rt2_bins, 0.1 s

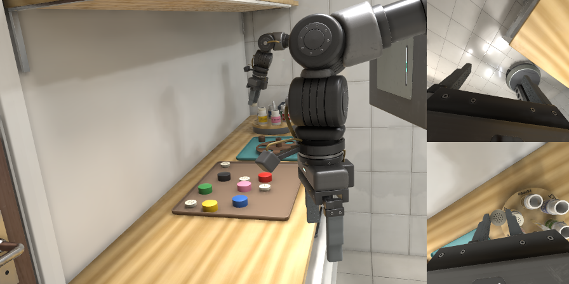R 443 -791 157, 27 -20 -94, -61 -80 -1, 34. L 480 539 182, 0 0 -100, 0 -100 0, 110. Base. Camera 629 1113 504, 1 -96 -27, -99 2 -10

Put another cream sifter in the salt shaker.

0 119 116 128 128 129 123 200 128 128 128 128 128 128 0 128 128 128
